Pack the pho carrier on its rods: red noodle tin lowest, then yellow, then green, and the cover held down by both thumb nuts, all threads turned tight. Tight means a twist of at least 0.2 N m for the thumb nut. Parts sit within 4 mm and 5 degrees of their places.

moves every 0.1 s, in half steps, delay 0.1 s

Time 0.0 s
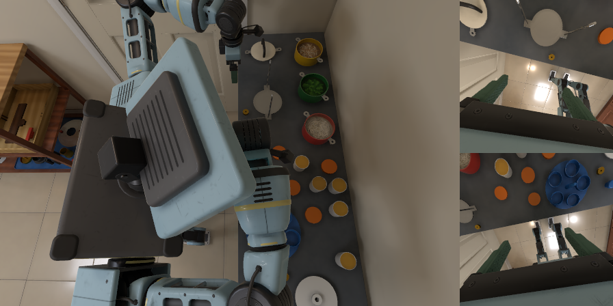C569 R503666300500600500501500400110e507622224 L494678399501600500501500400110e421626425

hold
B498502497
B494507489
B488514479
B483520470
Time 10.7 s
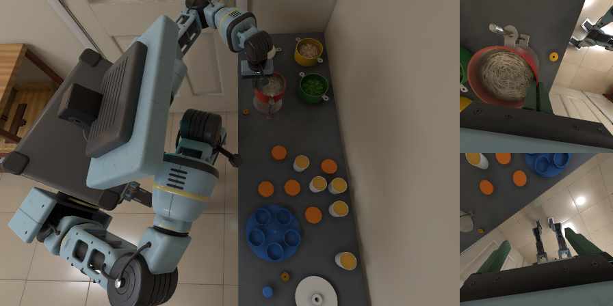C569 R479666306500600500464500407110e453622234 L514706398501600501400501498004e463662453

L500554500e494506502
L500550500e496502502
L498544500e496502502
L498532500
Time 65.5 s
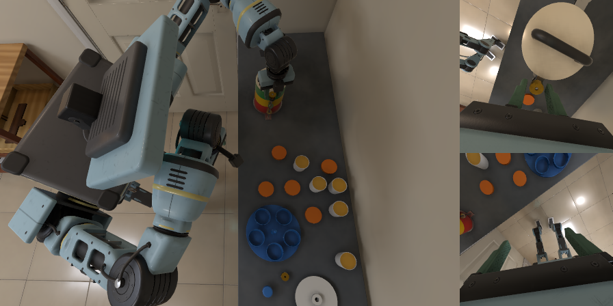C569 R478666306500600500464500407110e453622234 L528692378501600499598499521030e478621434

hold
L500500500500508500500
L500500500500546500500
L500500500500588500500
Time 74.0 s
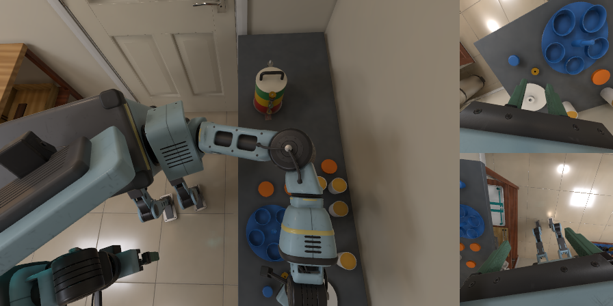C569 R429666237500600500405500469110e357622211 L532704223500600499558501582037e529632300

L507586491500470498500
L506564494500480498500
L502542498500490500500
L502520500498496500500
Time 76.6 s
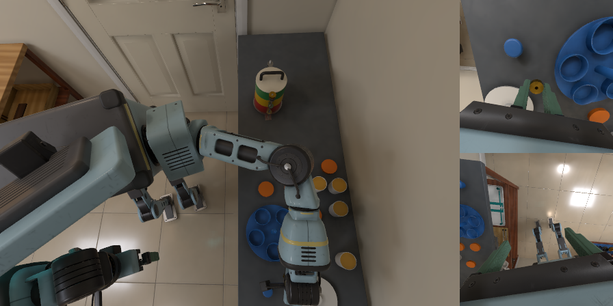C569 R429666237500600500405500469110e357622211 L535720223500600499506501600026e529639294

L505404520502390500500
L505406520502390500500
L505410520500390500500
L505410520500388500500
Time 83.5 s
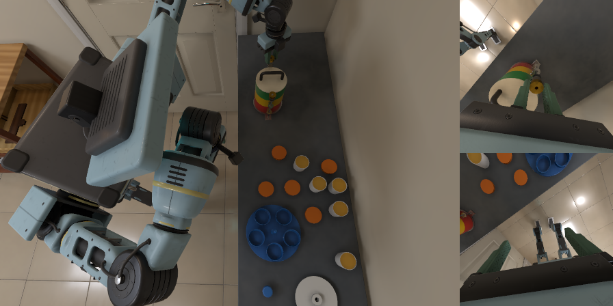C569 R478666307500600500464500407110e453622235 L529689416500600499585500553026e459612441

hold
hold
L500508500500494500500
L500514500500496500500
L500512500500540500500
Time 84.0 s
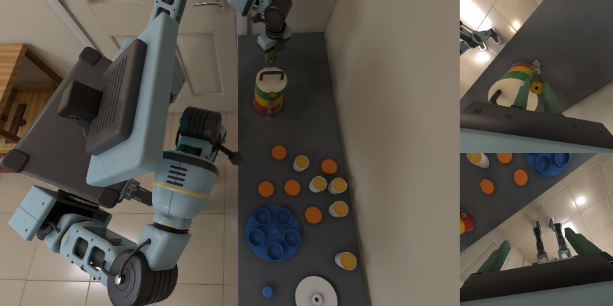C569 R478666307500600500464500407110e453622235 L529690416500600499584500555026e460612441

L500504500500586500500
L500500498500606500500e498534522
L500500498500610500500
L500500498500612500500
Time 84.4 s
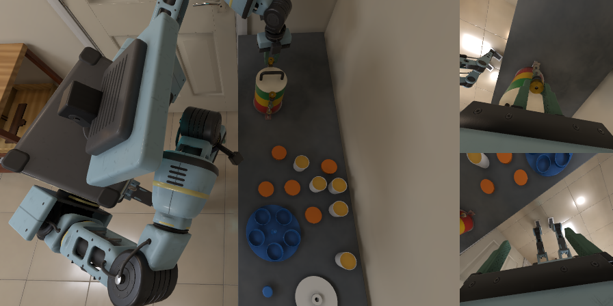C569 R478666307500600500464500407110e453622235 L529692416500600500600500506026e460617445

L500500498498610500500
L500500498498610500500e501532516
L500500498500610500500
L500500498500610500500
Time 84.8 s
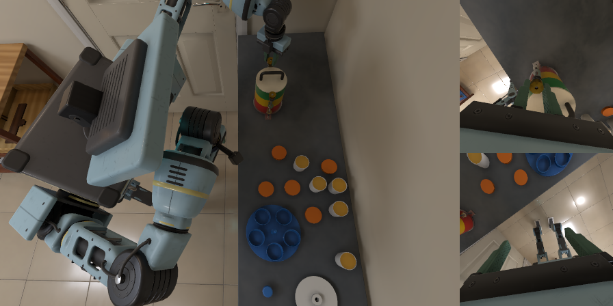C569 R478666307500600500464500407110e453622235 L529692416500600500570499429026e460625449

L500500498498610500500
L500500498500610500500
L500500498500610500500
L502500498498610500500
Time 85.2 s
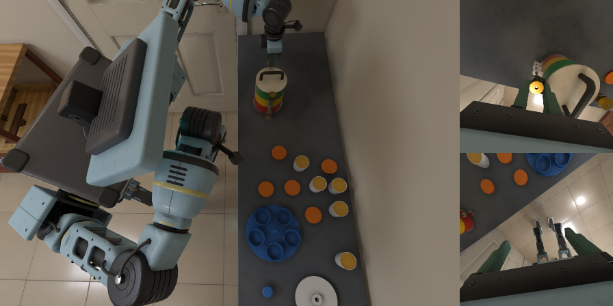C569 R478666307500600500464500407110e453622235 L529692417500600500493500400026e460633452

L502500498498610500500e500522506
L502500498500610500500
L502500498500610500500
L502500498498610500500
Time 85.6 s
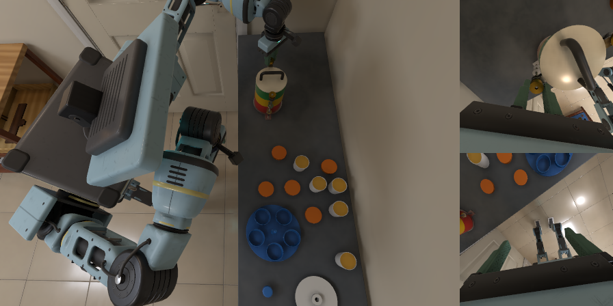C569 R478666307500600500464500407110e453622235 L529692417500600500421500439026e460638453

L502500498498610500500
L502500498500610500500
L502500498500612500500
L502500498500610500500
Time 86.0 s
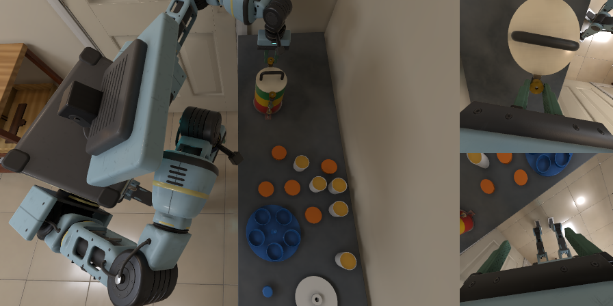C569 R478666307500600500464500407110e453622235 L529692417500600500402500519026e461643454

L502500498500610500500
L502500498500610500500
L502500498500610500500
L502500498500610500500
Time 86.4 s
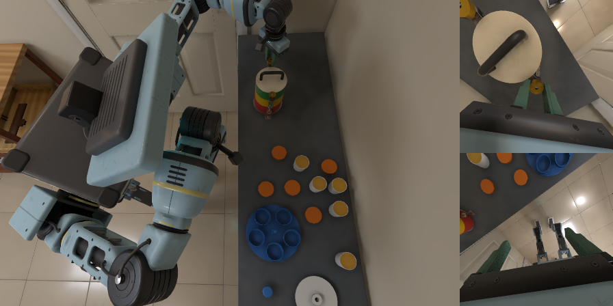C569 R478666307500600500464500407110e453622235 L529692417501600500449500586026e462647454

L502500496500602500500
L502500498500564500500
L502500498
hold
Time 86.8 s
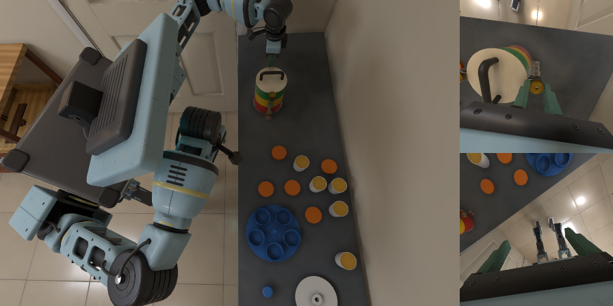C569 R478666307500600500464500407110e453622235 L529692417500600500516500599026e463649454

hold
L502500498498482500511
L502500498498460500500
L502500498500430500500
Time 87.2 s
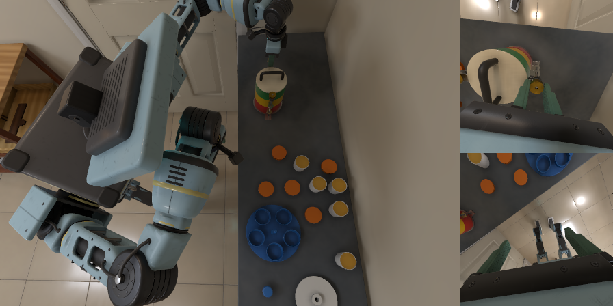C569 R478666307500600500464500407110e453622235 L529692417500600499512501599026e463649454

L500500500500404500500e496486500
L498500500500394500500
L498500500500394500500
L500500500500392500500
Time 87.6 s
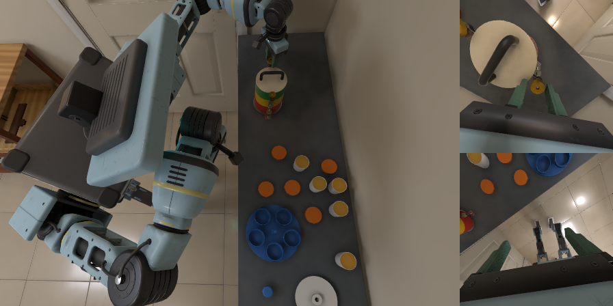C569 R478666307500600500464500407110e453622235 L529692416500600499449501586037e462647454

L500500500500392500500
L500500500500392500500e496480498
L500500500500392500500
L500500500500392500500
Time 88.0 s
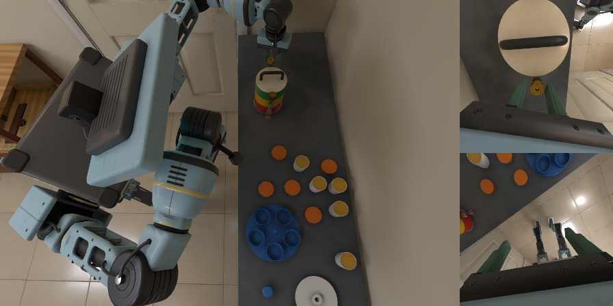C569 R478666307500600500464500407110e453622235 L529692416501600499402501521037e462644454

L500500500500394500500
L500500500498394500500
L500500500498392500500
L498498500500392502500e498472494
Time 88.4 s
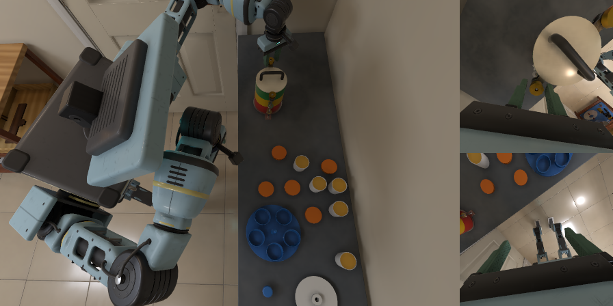C569 R478666307500600500464500407110e453622235 L529692416501600499418500442037e461640454

L498500500500394502500
L500500500500394500500
L500500500500394500500
L500500502500394500500
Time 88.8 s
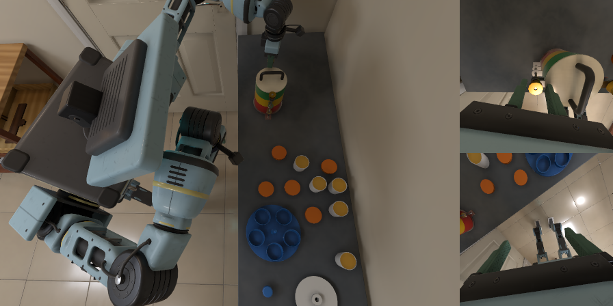C569 R478666307500600500464500407110e453622235 L529692416500600499487499401037e461635452

L500500500500392500500
L500500500500392500500e497466488
L500500500500394500500
L500500500500392500500
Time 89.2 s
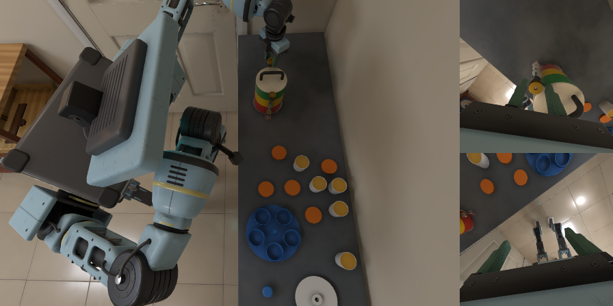C569 R478666307500600500464500407110e453622235 L529692416500600499564499423037e460629450

L500498500500392500500
L500500500500392500500
L500500500500402498500
L498500500500440500500
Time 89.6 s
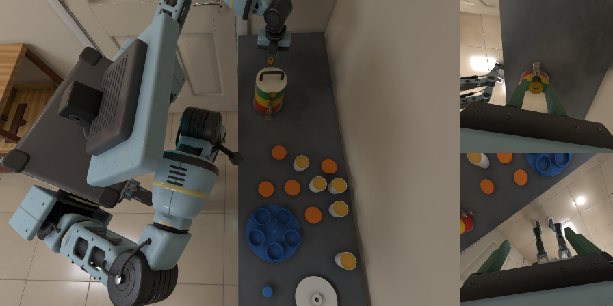C569 R478666307500600500464500407110e453622235 L529692416500600500600500495037e460622447

L498500500500478500500
hold
hold
L500500500500502500463
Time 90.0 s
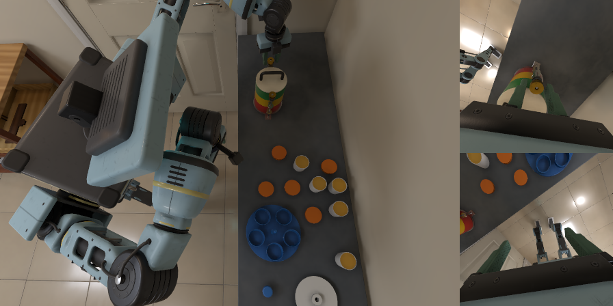C569 R478666307500600500464500407110e453622235 L529692416501600500597500523037e460619446

hold
hold
hold
L500500500500508500500
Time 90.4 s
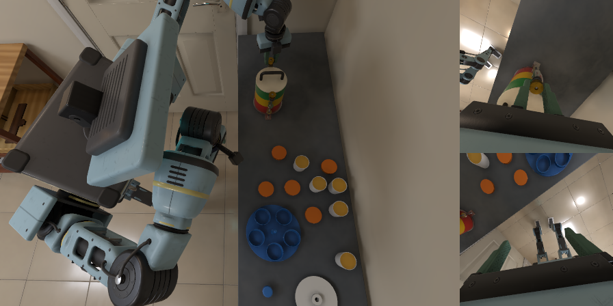C569 R478666307500600500464500407110e453622235 L529692416501600500598500522025e460619446

L500500500500548500500e500510506
L500500500500590500500
L500500500500608500500
L500500500500612500500
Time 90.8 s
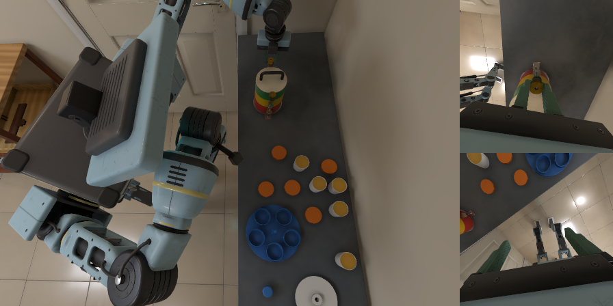C569 R478666307500600500464500407110e453622235 L529692416501600500597499476024e460622448

L502500500500614500500
L502500500500612500500
L502500500500612500500
L502500498500612500500e503526508
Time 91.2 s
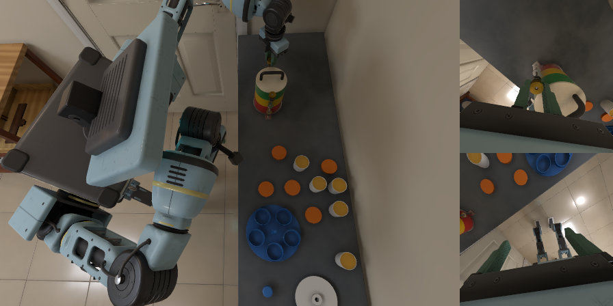C569 R478666307500600500464500407110e453622235 L529692417500600500544499410024e460630451

L502500498500612500500
L502500498500614500500
L502500498500614500500
L502500498500614500500
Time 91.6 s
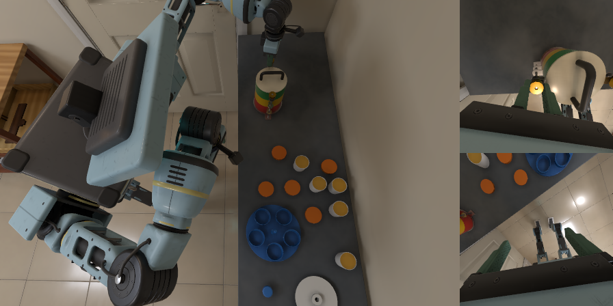C569 R478666307500600500464500407110e453622235 L529692417500600500461500408024e461636453

L502500498500612500500
L502500496500612500500
L502500496498612500500
L500500496498612500500
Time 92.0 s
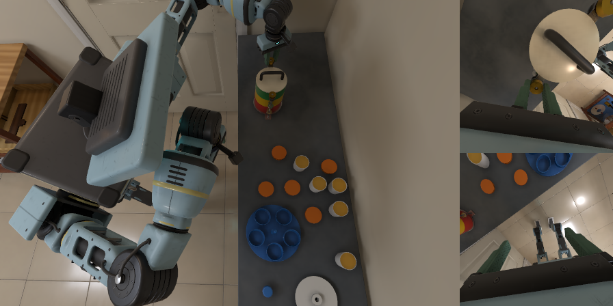C569 R478666307500600500464500407110e453622235 L529692417500600500404500470024e461642454

L500500496498612498500
L500500496498614500500e498506502
L500500496500614500500
L500500496500612500500
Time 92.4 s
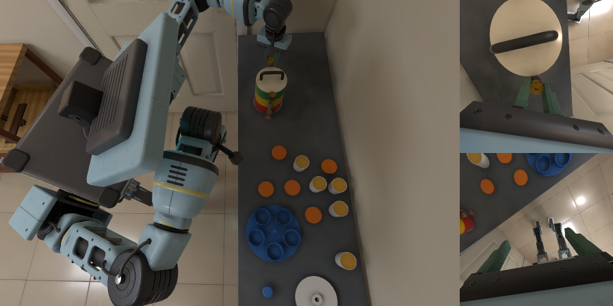C569 R478666307500600500464500407110e453622235 L529692417500600500415500553024e462645454

L500500496498614500500
L500500496498614500500
L500500496500614500500
L500500496500604500500
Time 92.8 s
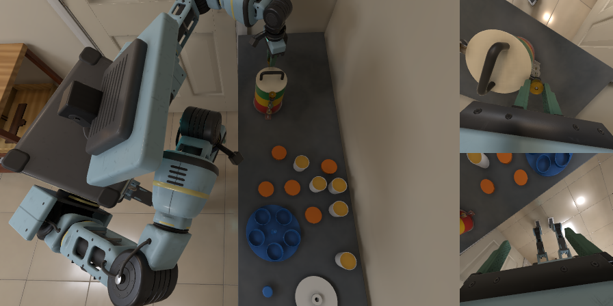C569 R478666307500600500464500407110e453622235 L529692417501600500486500599024e462647454

L500500496500566500500
L500500498500522500500
hold
hold
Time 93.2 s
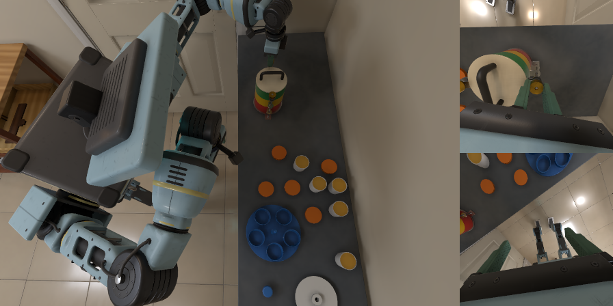C569 R478666307500600500464500407110e453622235 L529692417501600500526500597024e462648454

L500500498500482500513
L500500498500460500500
L500500498500426500500
L498500498500398500500
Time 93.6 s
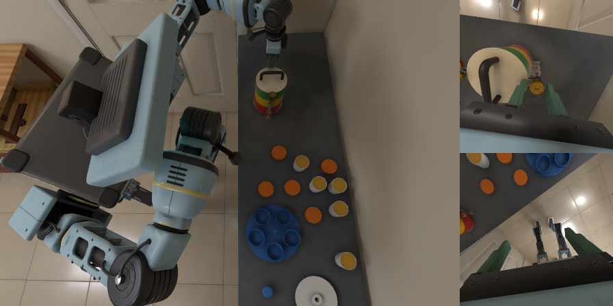C569 R478666307500600500464500407110e453622235 L529692416501600500504500600037e462648454

L498500500498386500500
L500500502500384500500
L500500500500384500500
L500500498500384500500
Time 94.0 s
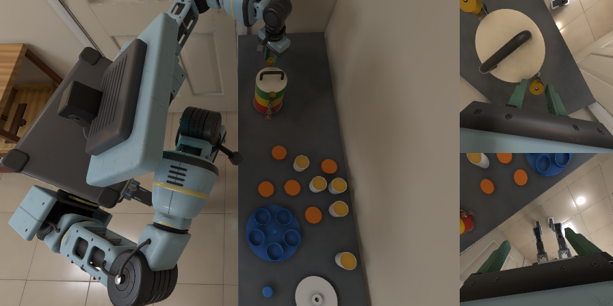C569 R478666307500600500464500407110e453622235 L529692416501600500427501568037e462646454

L500498500500384500500
L500500502498384500500e500480496
L500500500498384500500
L500500500500384500500
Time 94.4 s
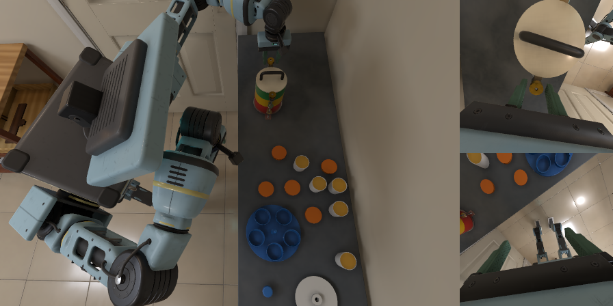C569 R478666307500600500464500407110e453622235 L529692416501600499401501485037e461643454

L500500500500384500500
L500500500500386502500
L500500500500384500500e498474494
L500500500498384500500
